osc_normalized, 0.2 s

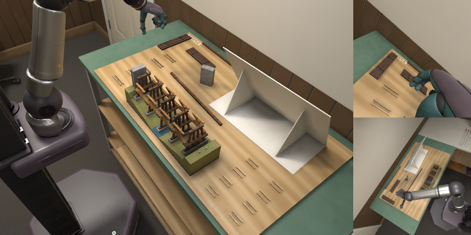R 584 174 205, -1 -3 -100, 100 2 -1, 71, tips 15 4 124, 24 89 125, 6 90 126, -10 40 66, -21 39 59. Base. Camera 28 -783 861, 39 55 -74, 81 -58 0

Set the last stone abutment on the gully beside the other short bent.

[0.047, -0.098, -0.011, -0.002, 0.001, -0.111, -0.48, 0.000, 0.000, 0.000, 0.000, 0.000, 0.000, 0.000, 0.000, 0.000, 0.000, 0.000, 0.000, 0.000, 0.000, 0.000, 0.000, 0.000, 0.000]
